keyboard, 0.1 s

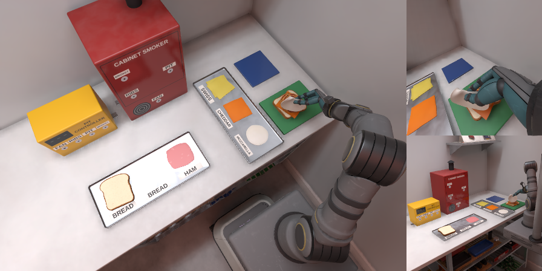R 346 756 451, -78 59 18, 37 21 90, 0, tips 13 28 105, 15 42 105, 5 38 54. Base. Camera 871, -1 93 38, 100 1 0

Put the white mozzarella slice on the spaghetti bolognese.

> d4 f8 w9 i2 l1
